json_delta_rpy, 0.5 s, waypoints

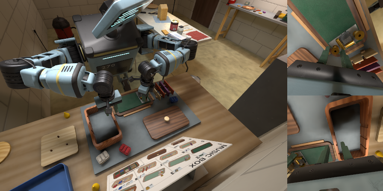R 488 -145 120, -2 0 -100, 3 -100 0, 36. L 439 75 72, 0 0 -100, -65 76 0, 36. Base. Camera 880 -180 681, -57 31 -76, 45 89 3

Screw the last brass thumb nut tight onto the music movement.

{"right": {"position": {"x": -0.3, "y": 0.0, "z": -0.5}}, "left": {"position": {"x": 0.1, "y": -0.3, "z": 0.4}, "rotation": {"roll": -0.1, "pitch": 0.0, "yaw": 63.2}}, "base": {"forward": -0.1, "left": 0.0, "turn_left": 0.0}}
